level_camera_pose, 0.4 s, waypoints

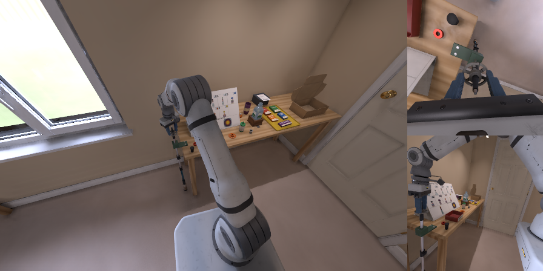R -198 600 626, 0 100 1, -69 0 -72, 44. Camera 749, 0 71 70, 100 0 0
R450650407500600501431500428044

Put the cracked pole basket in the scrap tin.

R451650407500600501431500428001
